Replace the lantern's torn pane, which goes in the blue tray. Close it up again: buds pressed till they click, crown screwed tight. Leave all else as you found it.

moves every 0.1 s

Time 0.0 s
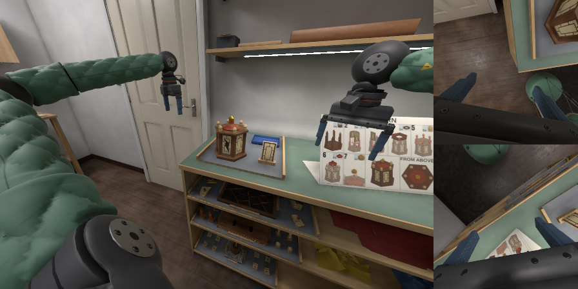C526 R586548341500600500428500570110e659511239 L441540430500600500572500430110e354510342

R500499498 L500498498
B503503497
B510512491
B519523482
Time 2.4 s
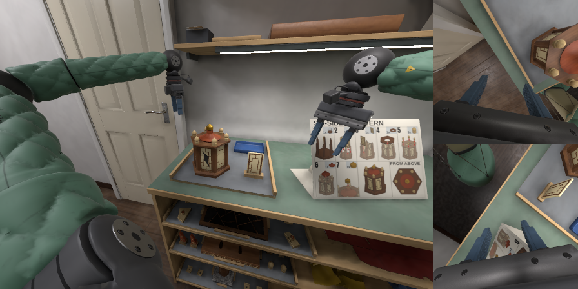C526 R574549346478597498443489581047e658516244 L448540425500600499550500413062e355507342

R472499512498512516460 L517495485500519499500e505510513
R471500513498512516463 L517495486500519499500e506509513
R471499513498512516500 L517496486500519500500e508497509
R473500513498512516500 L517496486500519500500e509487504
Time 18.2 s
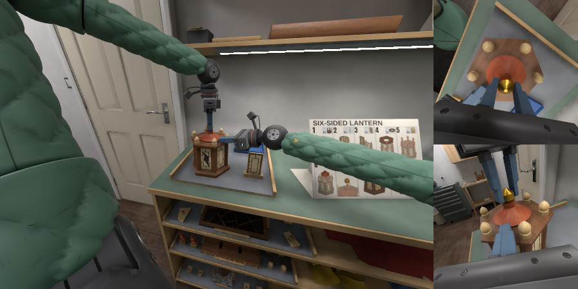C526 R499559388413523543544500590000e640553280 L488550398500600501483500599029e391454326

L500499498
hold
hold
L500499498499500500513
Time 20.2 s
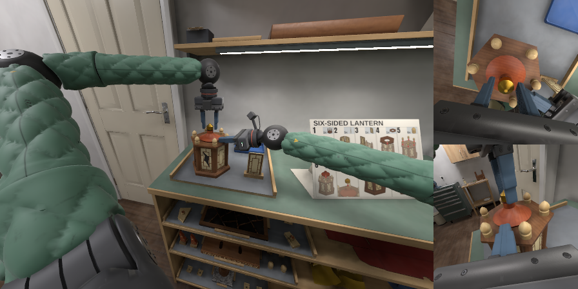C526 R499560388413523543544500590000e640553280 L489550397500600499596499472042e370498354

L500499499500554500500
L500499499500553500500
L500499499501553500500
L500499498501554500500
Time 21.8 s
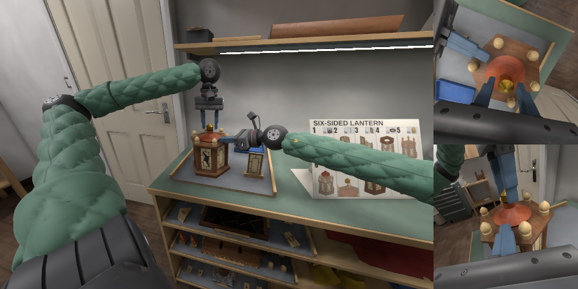C526 R499560388413523543544500590000e640553280 L488550397500600500402500522042e370526368

L500499499500526500500
hold
hold
L499499498500500500460
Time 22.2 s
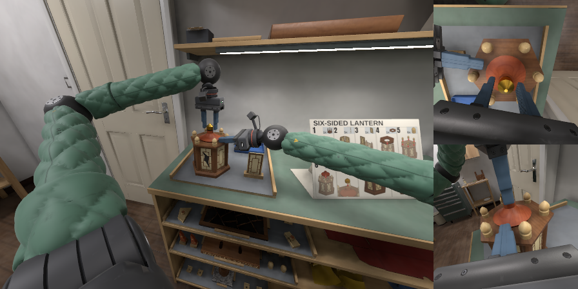C526 R499560388413523543544500590000e640553280 L489550398500600500410500544042e370526368

L499499498500500500460
L500499499500500500460
L500498499500500500490e502503503
L500498499500492500490e502503503
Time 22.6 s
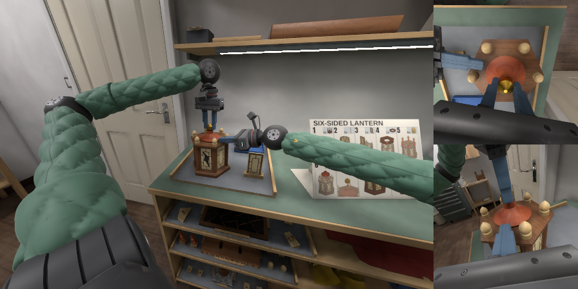C526 R499560388413523543544500590000e640553280 L488550397500600500410500544029e370527368

L500498499500472500490
L500498499501454500500
L500498499501447500500
L500498499500447500500
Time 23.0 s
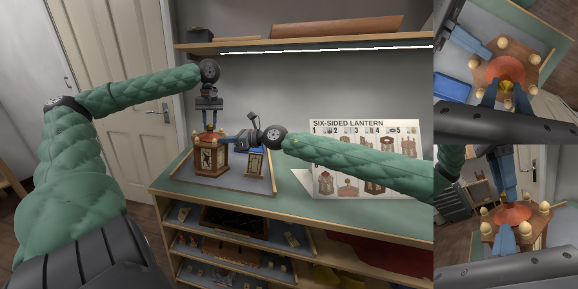C526 R499560388413523543544500590000e640553280 L488550397500600500400500492029e370526368

L500498499500446500500
L500498499500447500500
L500498499500446500500
L499498499500446500500
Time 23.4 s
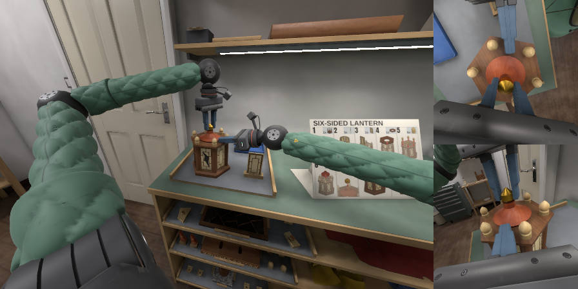C526 R499560388413523543544500590000e640553280 L489550397500600500435500424029e370522366

L499498499500446500500e501486495
L499498499500446501500
L499498499500446501500e502483495
L499498498500447500500
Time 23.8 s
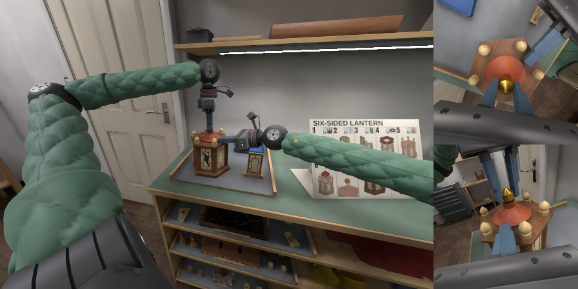C526 R499560388413523543544500590000e640553280 L488550398500600500507500400029e369516363

L499498498500447500500
L499498498500446501500
L499498498500446501500
L500498498500446500500
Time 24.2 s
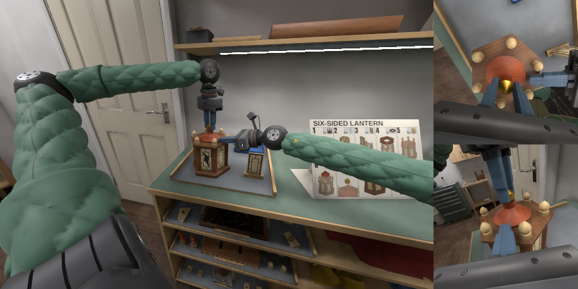C526 R499560388413523543544500590000e640553280 L488550398500600500574500433029e369507358

L499498498499446500500
L499498498499446500500
L500498498499446500500
L500498498500447500500
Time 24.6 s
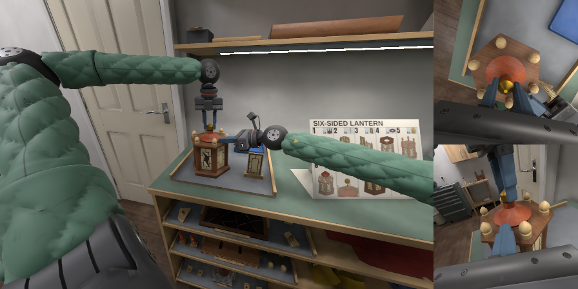C526 R499560388413523543544500590000e640553280 L488550398500600500600500504029e371494351

L500498498500447500500
L500498498500447500500
L500498498500447500500e520459479
L500498498499447500500
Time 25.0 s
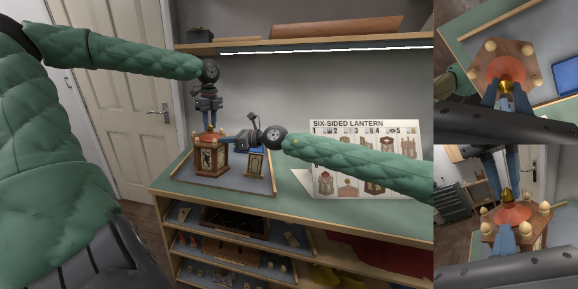C526 R499560388413523543544500590000e640553280 L488550398501600500569499572029e376478342

L500498498500446500500
L500498498500448501500
L500498498499447501500e535458476
L501498498500454500500
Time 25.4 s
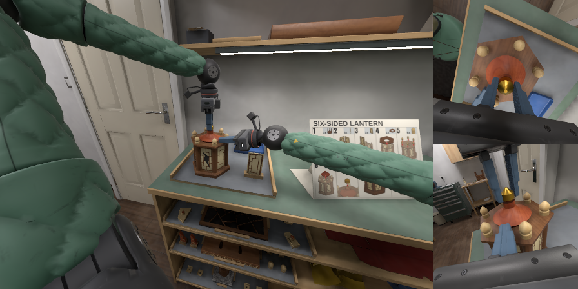C526 R499560388413523543544500590000e640553280 L488550398501600500498500600029e387460330

L500498498500475500500
hold
hold
L501498499500500500500
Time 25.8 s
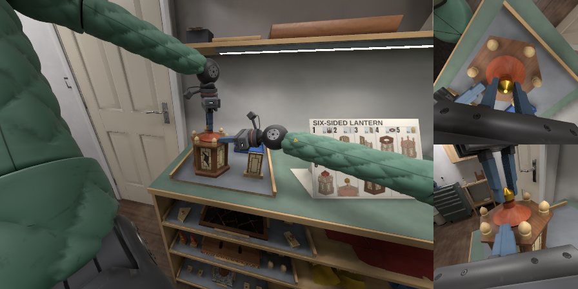C526 R498559388413523543544500590000e640553280 L488550398501600500476500597029e390455326

hold
hold
L501498499500500500513
hold
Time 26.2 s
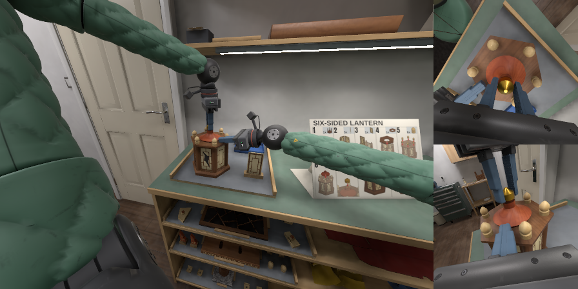C526 R499559388413523543544500590000e640553280 L488550398501600500476500597040e391455326

hold
hold
L499499498500509500500
L499499498500528500500
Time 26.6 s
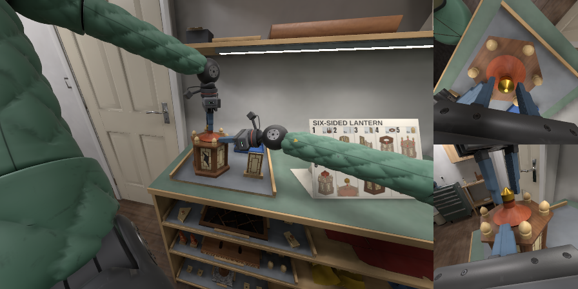C526 R498559388413523543544500590000e640553280 L488550398500600500486500599042e390456327

L499499499500545500500
L499499500500552500500
L500499499500554500500e480541533
L501499498500553500500
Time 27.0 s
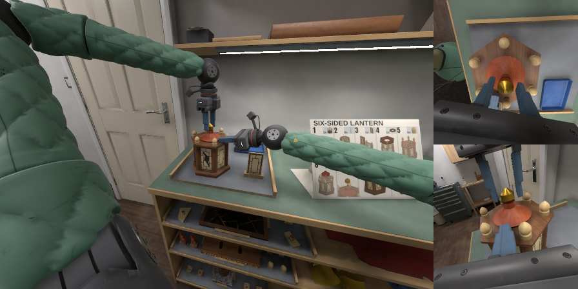C526 R499560388413523543544500590000e640553280 L488550398501600500556500583042e379472338

L501498498500554500500
L500499498500554500500
L500499499500553500500
L500499499500554500500
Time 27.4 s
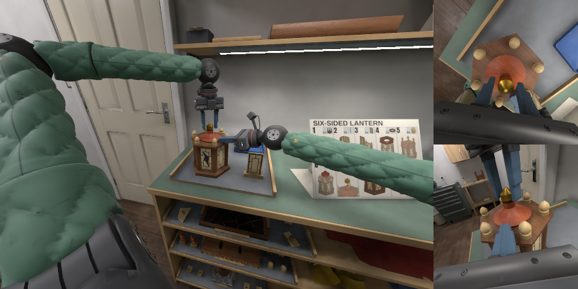C526 R499560388413523543544500590000e640553280 L488550398501600499598499519042e372490349

L500499499500554501500
L500499498500553501500
L500499498500553500500
L500499499500553500500
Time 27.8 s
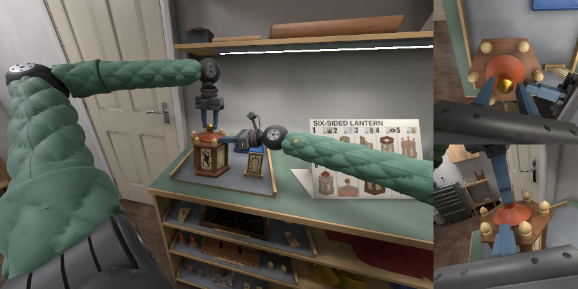C526 R499560388413523543544500590000e640553280 L488550397500600499584500445042e369504357

L499499499500554500500
L500499498500553500500
L500499498500553500500
L500498499500554500500
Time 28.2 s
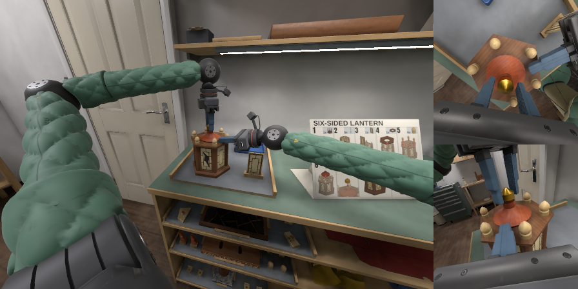C526 R499560388413523543544500590000e640553280 L488550397500600500522500403042e369514362

L500499499500553500500
L500499499500554500500
L500499499500554500500
L500498499500553500500
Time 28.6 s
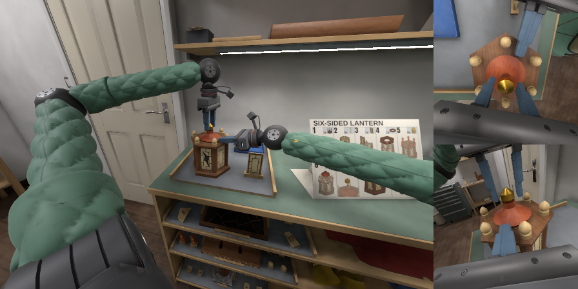C526 R499560388413523543544500590000e640553280 L488550397499600500447500415042e370520365

L500499498500554500500
L500499498500553500500
L500499499500554500500
L500498499500555499500
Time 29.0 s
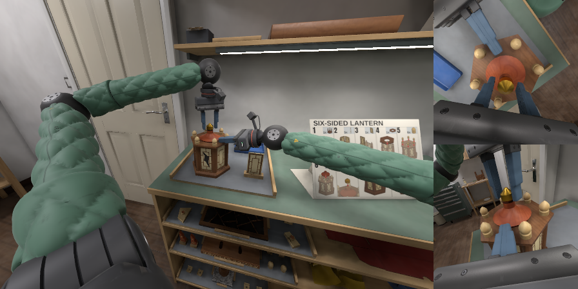C526 R499560388413523543544500590000e640553280 L488550397499600500403499476042e370524367

L500498499500554499500
L500499499500553500500
L500499499501545500500
L500498498501525500500
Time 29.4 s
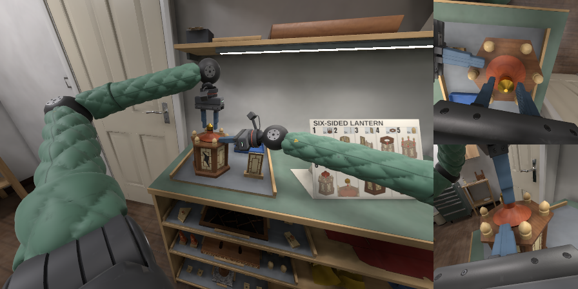C526 R499560388413523543544500590000e640553280 L488550398500600500410500543042e370527368

hold
L500499498500501500500
L500499499500500500460
hold
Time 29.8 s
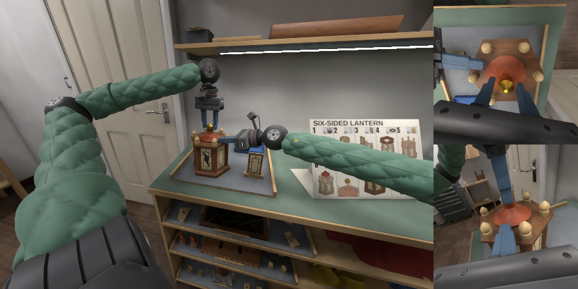C526 R499560388413523543544500590000e640553280 L488550397500600501411500546041e370527368

hold
hold
hold
hold
L500499498500492500500e502501502
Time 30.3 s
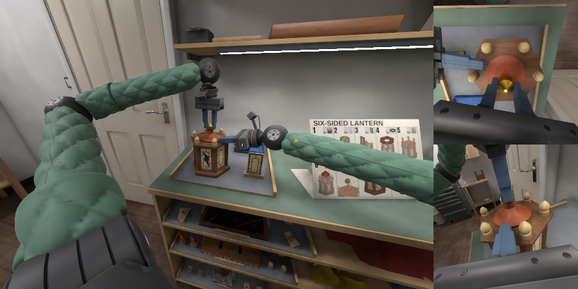C526 R499560388413523543544500590000e640553280 L488550397500600501411500545029e370527368

L500499498500472500500
L500499498500455500500
L500499498500448500500
L500499498500446500500
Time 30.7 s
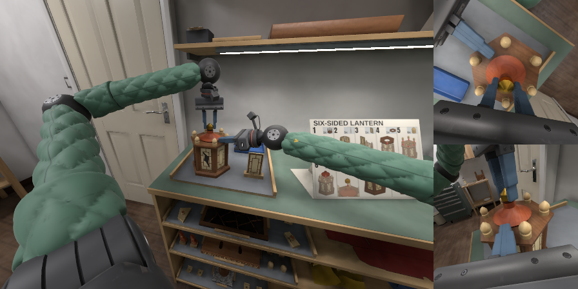C526 R499560388413523543544500590000e640553280 L488550397500600501401500484029e370525367

L500499498500446500500e501494499
L500499498500446500500
L500499498500445500500
L500499498500445500500
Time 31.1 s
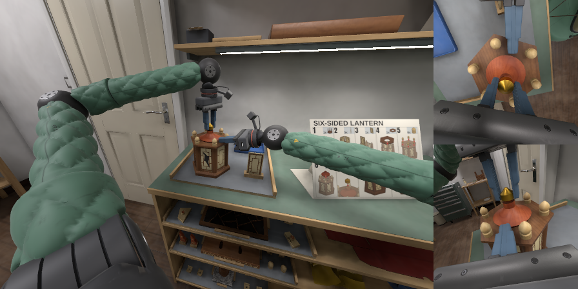C526 R499560388413523543544500590000e640553280 L488550397500600500441500419029e370522366

L500499498500447500500
L500499498500446500500
L500499498500446500500
L500499498500447500500
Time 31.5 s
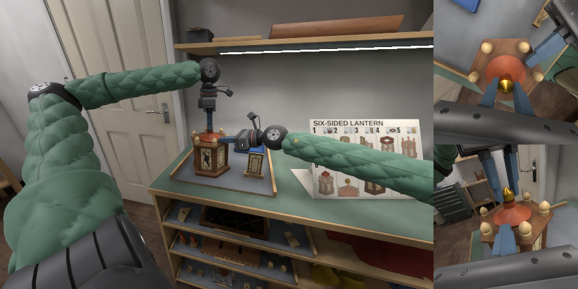C526 R499560388413523543544500590000e640553280 L488550397500600500514500401029e369516363

L500499498500447500500e502483494
L500499498500446500500
L500499498500447500500
L500499498500447500500
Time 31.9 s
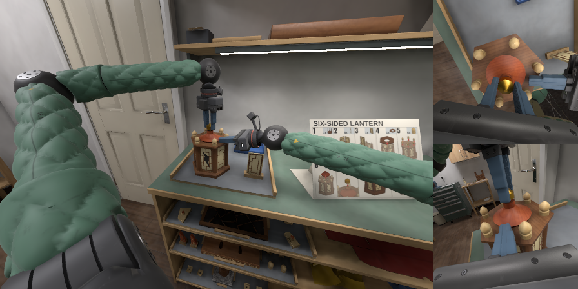C526 R499560388413523543544500590000e640553280 L489550397500600500579500439029e369508359

L500499498500446500500
L500499499500447500500
L500499499500446500500
L500499498500446500500
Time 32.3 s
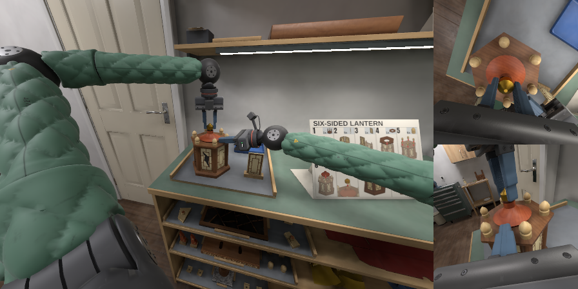C526 R499560388413523543544500590000e640553280 L489550398500600500599500512029e371495352

L500499498500447500500
L500499499500447500500
L500499499500447500500
L500499499500447500500
